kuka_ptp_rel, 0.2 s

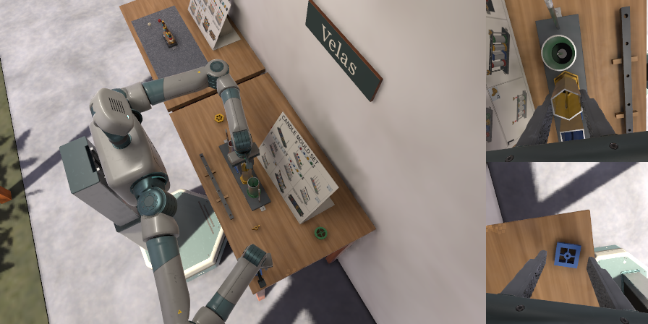R joints 104 105 -122 132 74 -78 -43, 297 -529 898, 0 0 -100, -95 30 0, 71. L joints 87 0 -93 104 86 -87 13, 453 -128 972, 0 0 -100, -100 1 0, 44. Torso joints 753. Base. Camera 227 -739 2335, 15 43 -89, 89 -44 -6

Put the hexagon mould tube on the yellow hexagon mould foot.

L: PTP_REL {A1 -0.50, A2 -0.03, A3 -0.43, A4 -0.09, A5 -0.59, A6 0.30, A7 -0.01}
L: GRIP(34.5)
